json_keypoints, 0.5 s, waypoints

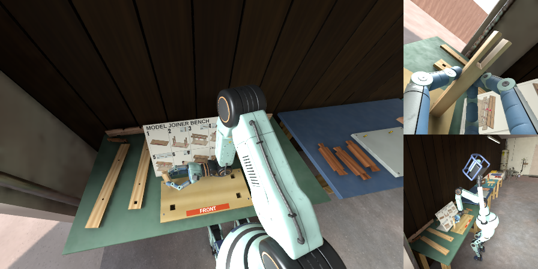R 287 304 123, -5 100 0, 99 4 13, 13, tips 0 -23 146, 2 9 142, -8 8 141. Base. Head -10 52. Camera 47 197 710, 61 -11 -79, -17 -99 0
{"arm": {"points": [292.7, 184.1, 122.8, 271.0, 303.2, 120.9, 303.6, 304.7, 125.2], "thumb": [0.0, -23.3, 145.8], "index": [2.2, 8.6, 142.4], "middle": [-8.1, 7.7, 141.1]}, "base": [0.0, 0.0, 0.000], "head": [-0.173, 0.906]}

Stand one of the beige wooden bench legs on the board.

{"arm": {"points": [292.9, 183.8, 116.1, 272.7, 303.0, 113.7, 302.2, 304.3, 117.3], "thumb": [0.0, 1.6, 133.4], "index": [-17.4, -8.8, 124.1], "middle": [9.8, -5.7, 127.4]}, "base": [0.2, -0.2, 0.000]}
